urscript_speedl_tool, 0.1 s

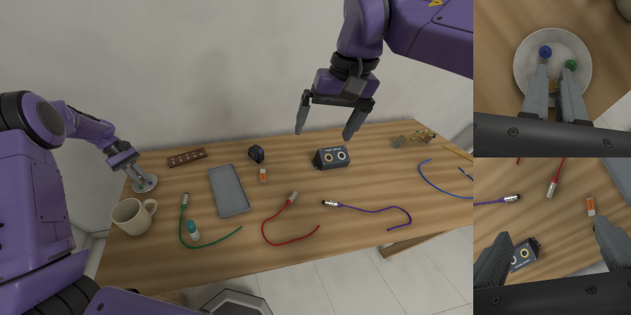R 194 238 315, 0 100 0, -98 0 21, 94. L -363 528 395, 47 82 -33, -58 0 -82, 14. Base. Camera 552, 0 72 69, 100 0 0

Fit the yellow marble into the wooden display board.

speedl(in_tool([0.000, 0.000, 0.000, 0.00, 0.00, 0.00]), a=5) # right
rq_move(0) # right
speedl(in_tool([0.061, -0.028, -0.079, -0.01, -0.08, -0.01]), a=5) # left
rq_move(229) # left
set_base([0.000, 0.000, 0.00])
